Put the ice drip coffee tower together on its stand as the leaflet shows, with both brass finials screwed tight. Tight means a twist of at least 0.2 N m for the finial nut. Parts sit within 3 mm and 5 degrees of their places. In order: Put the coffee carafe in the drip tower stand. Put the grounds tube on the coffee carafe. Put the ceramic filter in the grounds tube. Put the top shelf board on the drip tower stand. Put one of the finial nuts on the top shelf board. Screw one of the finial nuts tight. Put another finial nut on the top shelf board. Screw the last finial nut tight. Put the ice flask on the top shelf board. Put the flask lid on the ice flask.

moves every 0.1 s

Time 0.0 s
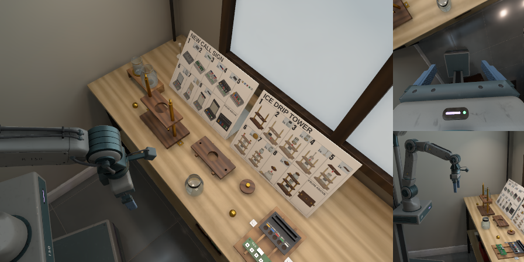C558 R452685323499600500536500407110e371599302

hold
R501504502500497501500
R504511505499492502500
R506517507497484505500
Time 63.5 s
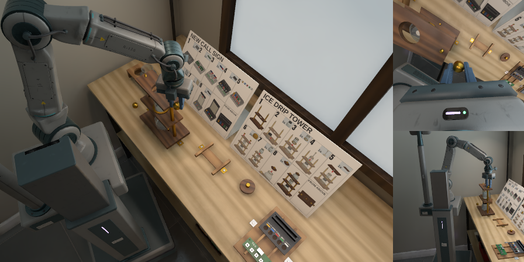C558 R481698406501600499596499471025e406599389

R480479530501505501500
R485485522500504501500
R490491516
R494495510500501500500
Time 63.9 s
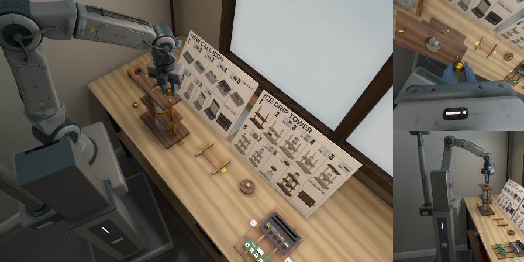C558 R475693415500600499594500466025e401597386

R497498504
hold
hold
hold
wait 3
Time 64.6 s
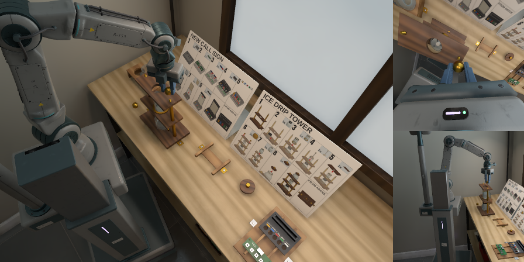C558 R475692415500600500594500466025e400597385

R500506500
R500513500
R501518501
R501518501
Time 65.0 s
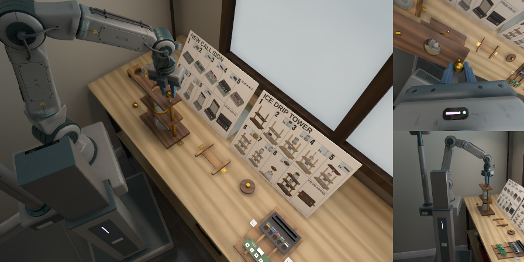C558 R475698416500600500594500466025e402598387

R500515500
R500510500
hold
R500501500
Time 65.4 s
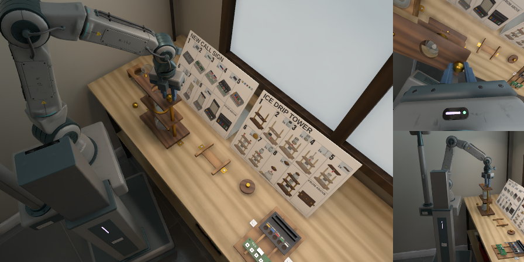C558 R475702416500600500594500466025e404599390

hold
hold
R500500500
R500502500501500500500
R500504500
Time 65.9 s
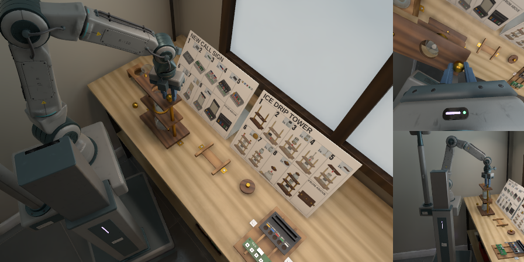C558 R475702415500600500594500466025e404599389

R500505500
R500505500
R500505500
R500504500
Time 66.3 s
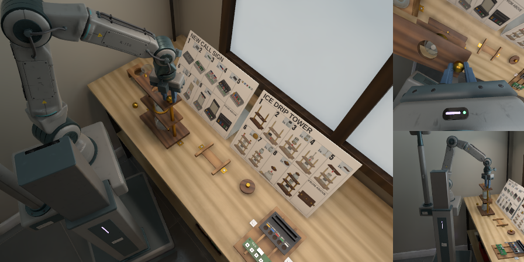C558 R475704415500600500594500466025e405599390

hold
hold
R500502500500523500500
R500503500500546501500
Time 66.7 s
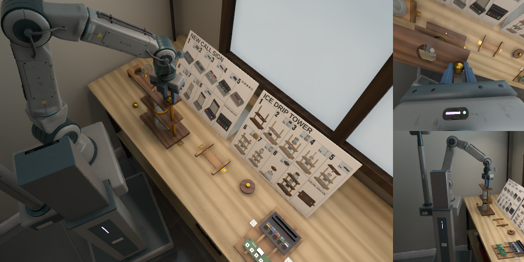C558 R475704415500600500585500447025e405599391

R500503500501556501500
R500503500501557501500
R500503500501557501500
R499503501501557501500
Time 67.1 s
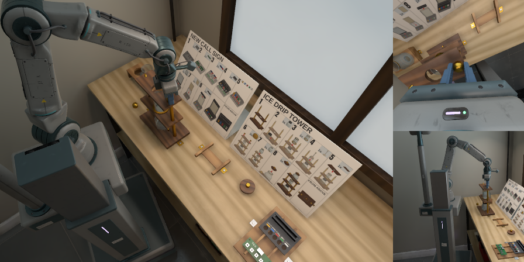C558 R475704415500600500519500402025e404599392

R499503501501557501500
R499503501501557501500
R499503501501557501500
R500503501501557501500
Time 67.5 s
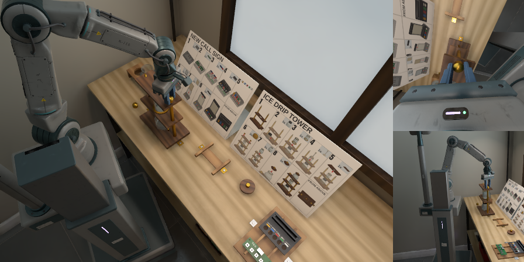C558 R475704415500600500441500419025e403599395

R500503501501558501500
R500503501501558501500
R500503501500557500500
R500503501500557500500
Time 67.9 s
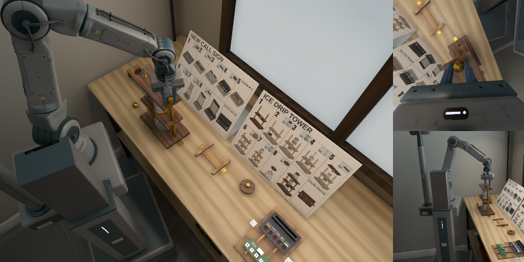C558 R475704415500600500401500489025e402600398

R500503501500557501500
R500503501501557501500
R500503501501557501500
R500503501500557501500
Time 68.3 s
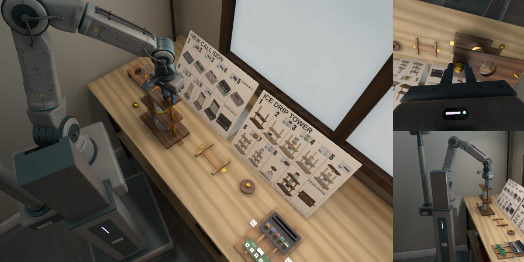C558 R475704415500600501424499565025e400601404

R500503501500557501500
R500504501500553501500e491515538
R500503501500534500500e493514533
R500503501500514500500
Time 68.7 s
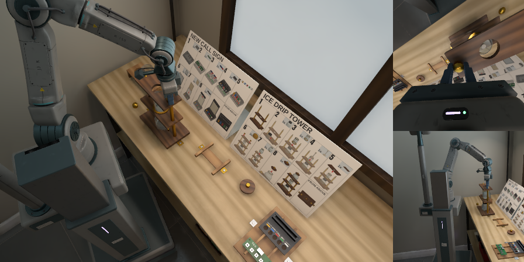C558 R475704415500600501475499597025e397606416

hold
hold
R500500500
hold
hold
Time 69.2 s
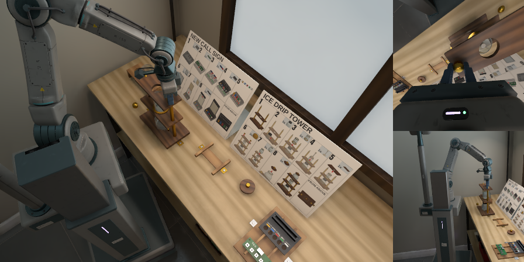C558 R475704415500600501476499597025e397606417

hold
R500501501500477500510
R500503501500454500500
R500503500500445500500
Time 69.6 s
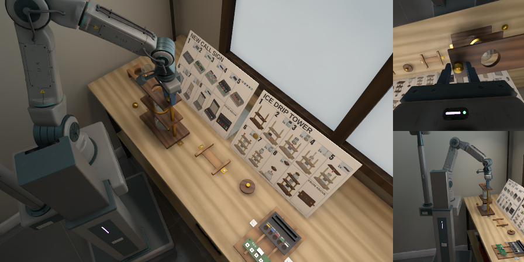C558 R475705415499600501438499579035e398604412

R500501500500444499500
R500499500500444499500
R500499500500444499500
R500500500500444499500
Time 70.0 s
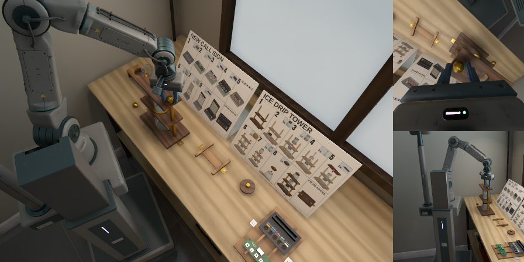C558 R475705416500600501400500508035e401601403

R500500500500444499500
R500500500499444500500
R500499500499444500500
R500500500500445500500
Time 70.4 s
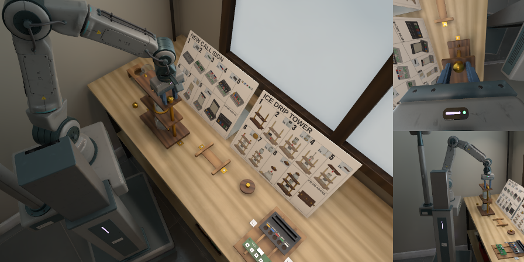C558 R475705416500600500426500433035e403600398

R500500500500445499500
R500500500500444499500
R500500500499444500500
R500500500499444500500
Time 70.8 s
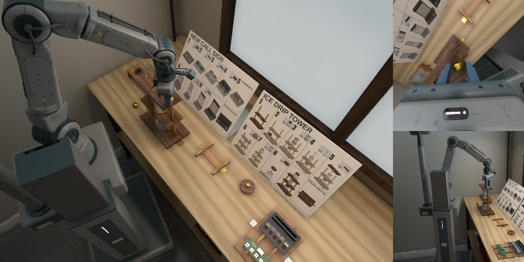C558 R475705415500600500498500400035e404599395

R500500500500444499500
R500500500500444499500
R500500500500444500500
R500500500499444500500
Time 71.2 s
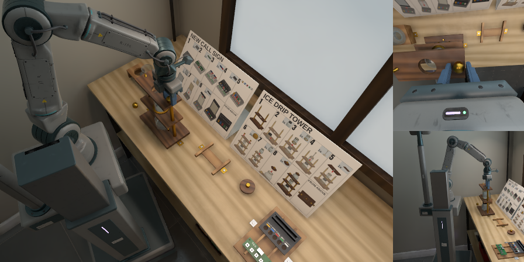C558 R475705416500600501572501430035e405599392

R500500500499444499500
R500499500500444499500
R500500500500444500500
R500500500500444500500
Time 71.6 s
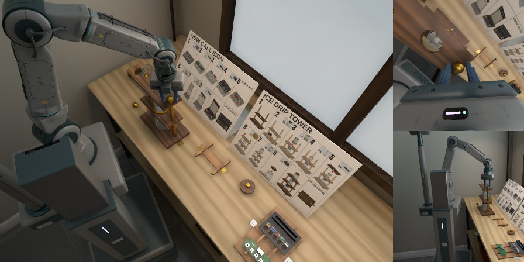C558 R475705415499600501600501505035e405599391

R500500500499444499500
R500500500500444499500
R500500500500444499500
R500500500500444499500
